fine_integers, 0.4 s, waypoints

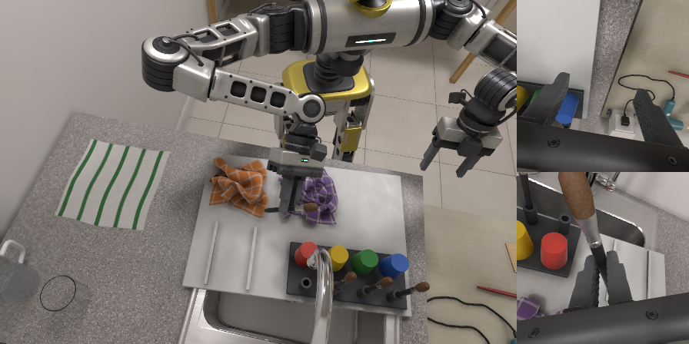R 461 -258 353, 75 -28 -59, 4 -88 47, 10. L 416 111 353, 24 -9 -97, 35 94 0, 72. Base. Camera 702 -379 1011, -45 10 -89, 16 99 3
46059,-25783,35323,24584,3316,11060,1040,41641,11118,35283,5109,28348,-731,7160,0,0,0

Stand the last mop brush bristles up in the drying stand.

47965,-20391,36657,22896,-588,14182,764,41638,11110,35294,5110,28343,-739,7160,-10,1,-1
